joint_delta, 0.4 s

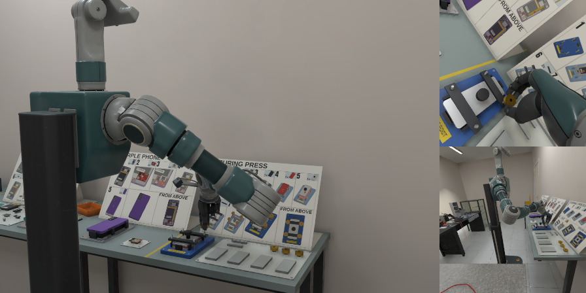R joints 32 46 -57 115 35 -60 28, 476 -76 72, -1 0 -100, 85 53 -1, 19, tips 14 29 124, 24 64 125, 5 63 125, -10 42 56, -22 41 51. Torso joints 852. Base. Camera -778 -863 561, 86 50 -14, 50 -87 0

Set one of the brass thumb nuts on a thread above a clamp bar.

R497494498491495506498485t503517494i498490497m500493497r499500500l500500500 B500500500
